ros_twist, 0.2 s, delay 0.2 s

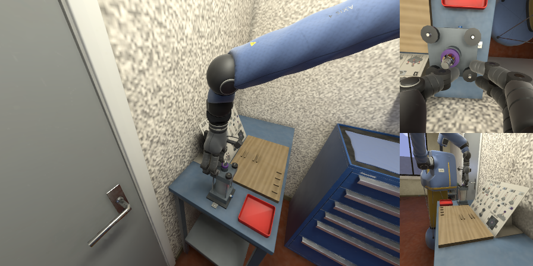R 545 32 193, 1 -1 -100, -93 37 -1, 21, tips 0 -23 176, 15 15 176, -15 27 178. Base. Camera 143 11 618, 81 17 -55, 20 -98 -1

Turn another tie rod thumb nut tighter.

twist: {linear: {x: -0.002, y: -0.005, z: 0.006}, angular: {x: 0.03, y: 0.02, z: 0.32}}
gripper: {position: 0.029}
thumb: {thumb_x: 0.000, thumb_y: 0.008, thumb_z: 0.003}
index: {index_x: 0.000, index_y: -0.032, index_z: 0.000}
middle: {middle_x: 0.000, middle_y: 0.000, middle_z: 0.000}
cmd_vel: {linear: {x: 0.000, y: 0.000}, angular: {z: 0.00}}
